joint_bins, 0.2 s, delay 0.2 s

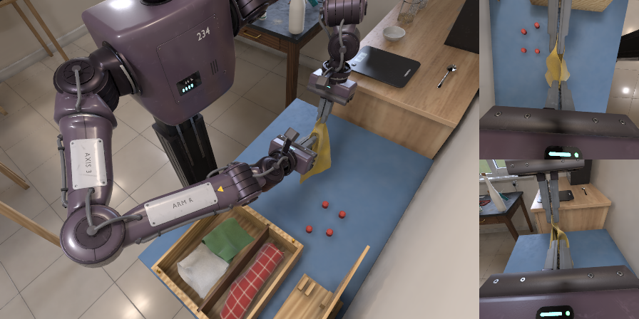R joints 72 34 -102 110 -10 12 62, 371 154 275, -9 94 -33, 99 10 1, 2. L joints 135 71 -132 135 -69 15 -112, 354 223 296, 2 -22 -97, -100 -10 0, 3. Torso joints 821. Base. Camera 651 -292 901, -48 34 -80, 69 72 -10

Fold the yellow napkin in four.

128 128 128 128 128 128 128 0 128 129 128 128 128 128 127 10 128 128 128 128
